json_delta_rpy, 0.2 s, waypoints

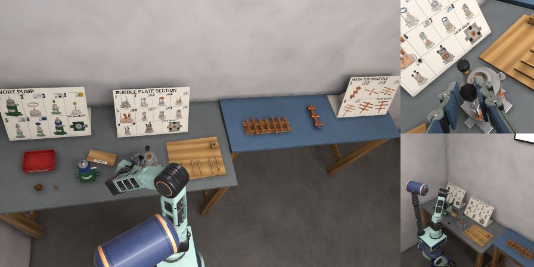R 459 88 210, 65 -44 -62, -56 -83 0, 25. Base. Camera -142 161 1598, 44 -25 -86, -20 -96 18

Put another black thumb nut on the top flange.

{"arm": {"position": {"x": -0.9, "y": 1.2, "z": -2.0}, "grip": 0.11}, "base": {"forward": 0.0, "left": 0.1, "turn_left": 0.0}}
